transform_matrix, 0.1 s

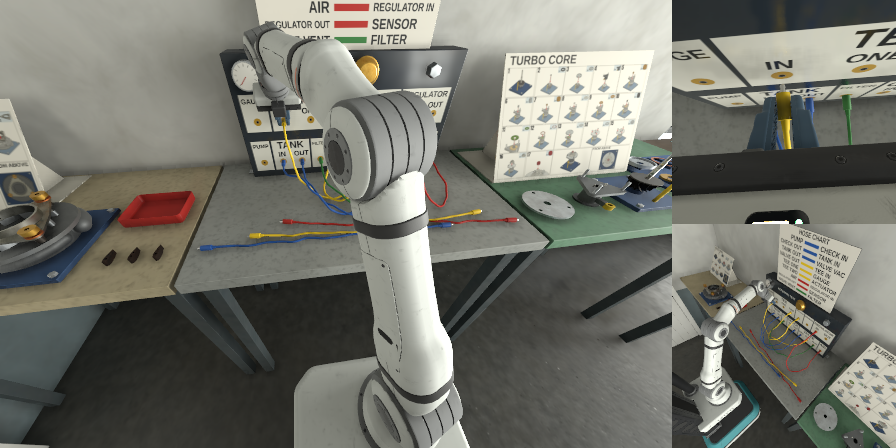R 706 196 1045, 60 0 -80, 1 -100 1, 13. Base. Camera 6 139 1278, 72 -10 -69, -14 -99 0
matrix: 0.798 0.007 0.602 0.706 0.009 -1.000 -0.001 0.196 0.602 0.006 -0.799 1.045; gripper: 0.013
base: 0.000 0.000 0.000

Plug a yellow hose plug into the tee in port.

matrix: 0.794 -0.002 0.608 0.711 -0.003 -1.000 0.000 0.197 0.608 -0.002 -0.794 1.040; gripper: 0.000
